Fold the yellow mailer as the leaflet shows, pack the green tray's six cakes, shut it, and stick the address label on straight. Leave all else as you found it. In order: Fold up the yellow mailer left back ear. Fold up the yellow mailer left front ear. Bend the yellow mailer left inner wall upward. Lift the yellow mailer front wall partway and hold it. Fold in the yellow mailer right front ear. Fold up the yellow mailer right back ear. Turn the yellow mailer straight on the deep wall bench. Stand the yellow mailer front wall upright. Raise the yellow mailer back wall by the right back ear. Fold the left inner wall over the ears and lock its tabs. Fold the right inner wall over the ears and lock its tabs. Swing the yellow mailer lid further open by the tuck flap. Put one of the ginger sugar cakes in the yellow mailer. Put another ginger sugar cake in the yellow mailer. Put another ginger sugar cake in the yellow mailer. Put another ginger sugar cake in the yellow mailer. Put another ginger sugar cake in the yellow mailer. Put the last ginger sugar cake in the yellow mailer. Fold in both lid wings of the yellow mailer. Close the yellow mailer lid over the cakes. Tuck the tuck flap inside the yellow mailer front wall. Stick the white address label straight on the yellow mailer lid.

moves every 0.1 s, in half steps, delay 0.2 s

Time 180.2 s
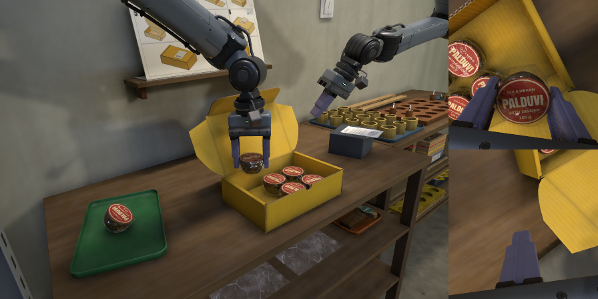C521 R564558459446584506422452461000e677498490 L511573406500600500401500515060e458467365

L503568498
L499564498
L498552501
L500538500e507516512
L500524500
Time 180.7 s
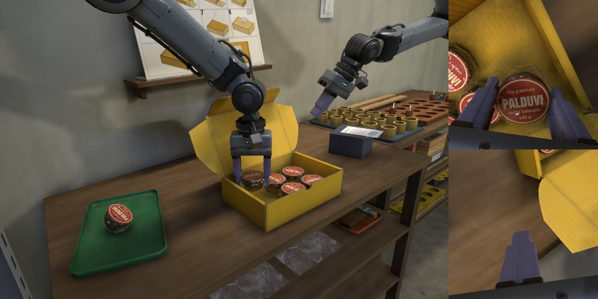C521 R564558459446584506422452461000e677498490 L511585406500600500401500515060e460474366

L498512501500502500506
L499504498
hold
L500500500
hold
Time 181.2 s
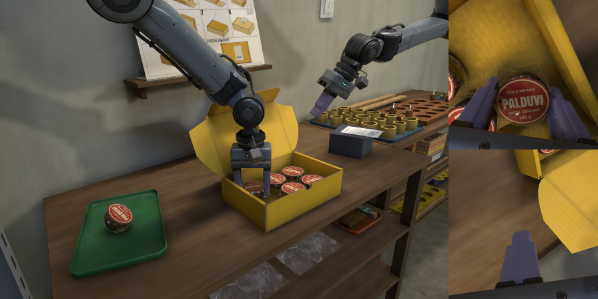C521 R564558459446584506422452461000e677498490 L511593406500600500401500516060e462477368

hold
hold
hold
L500470500
L500436500
L498396501e478452481
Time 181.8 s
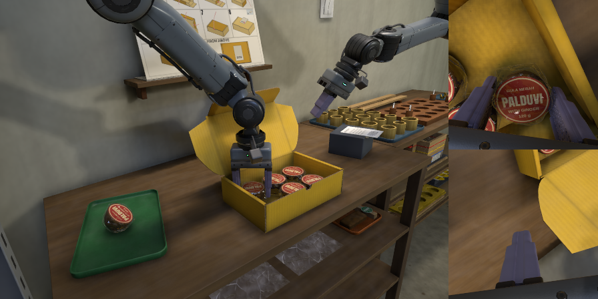C521 R564558459446584506422452461000e677498490 L511592406500600500401500516066e462477368

L495376496501496502514e477440479
L469416481509480506500e489444441
L444472464515462512500
L434498452517454513500
L433500453518454514500
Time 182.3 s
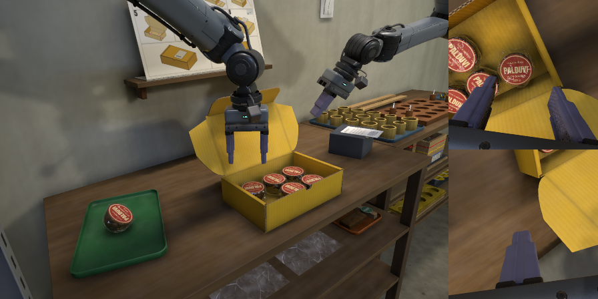C521 R564558459446584506422452461000e677498490 L507569404497600504400496505071e457464360

L430500456518454514500
L429500457518454514500
L424502465520454516500
L420504474520454516500
L417508484520454516500
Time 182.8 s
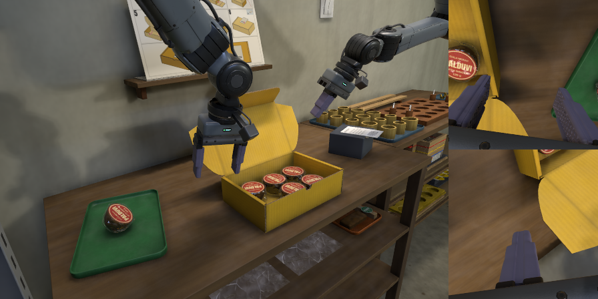C521 R564558459446584506422452461000e677498490 L488569391479596515409486461080e464453331

L416510491520454516500
L416510494518454514500
L416508494518454514500
L416508494520454516500
L418510493520456516500
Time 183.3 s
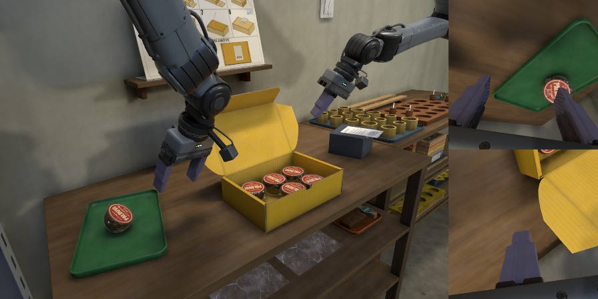C521 R564558459446584506422452461000e677498490 L465571387457589517437485423080e467451326

L422516492518456514500
L426522492518454514500e486526535
L440540495518454514500
L453552501518458514500
L478538499510474508500
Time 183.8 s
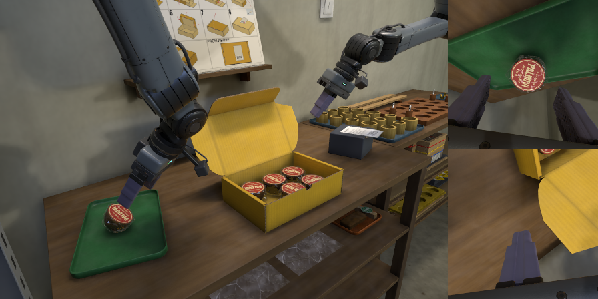C521 R564558459446584506422452461000e677498490 L443576384439579510478495403080e465455331

hold
hold
L501500497500500500500
hold
hold
